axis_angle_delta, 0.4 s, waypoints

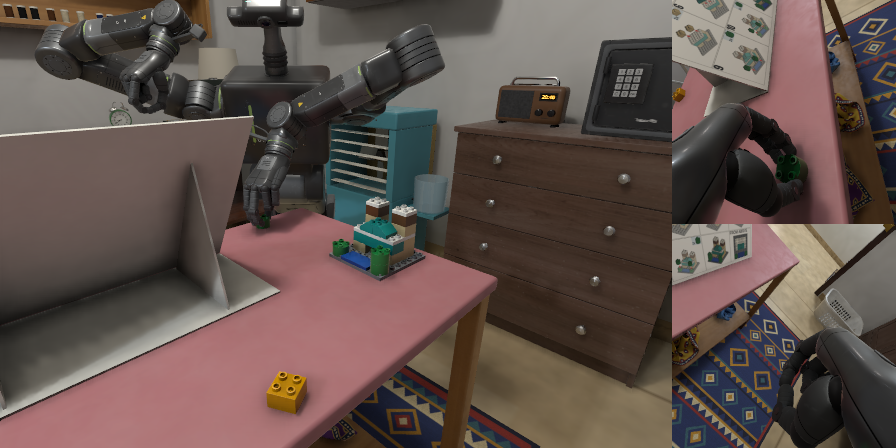R 357 -241 233, 0 0 -100, 87 -50 -1, 0, tips 17 41 104, 20 53 106, 7 45 62, -10 43 56, -22 42 50. L 435 10 24, 0 0 -100, -94 34 0, 24, tips 15 -25 124, 24 -64 126, 5 -64 125, -10 -42 56, -22 -41 51. Base. Camera 1223 198 317, -93 -3 -36, -3 100 0

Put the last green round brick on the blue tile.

right position: 0.0 0.0 0.0; rotation: -0.93 -0.36 0.08 0.1; thumb: 0.2 1.1 -0.6; index: 0.1 -1.0 -0.6; middle: 0.0 -0.1 0.5; ring: 0.0 -0.1 0.4; little: 0.1 -0.1 0.4
left position: 4.7 6.0 3.0; rotation: 0.07 -0.04 1.00 1.7; gripper: 0.9; thumb: 0.3 -2.7 -0.9; index: -0.2 1.5 -0.5; middle: 0.0 1.3 -0.5; ring: 0.0 0.0 0.0; little: 0.1 0.1 0.1
base: 0.0 0.0 0.0
